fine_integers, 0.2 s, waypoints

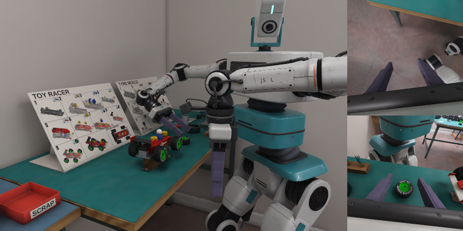R 272 -251 60, -55 65 -53, 76 64 0, 74. L 422 250 73, 0 0 -100, -50 -87 0, 73. Base. Camera 765 764 392, -39 -89 -22, -92 40 1
27245,-25076,6003,-9159,-19677,-5070,7378,42160,25042,7261,-30336,8127,-73,7257,0,0,0

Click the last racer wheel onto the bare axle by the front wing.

27542,-25047,3950,-9191,-19667,-5062,7378,42181,25034,7247,-30335,8129,-67,7257,-11,12,3
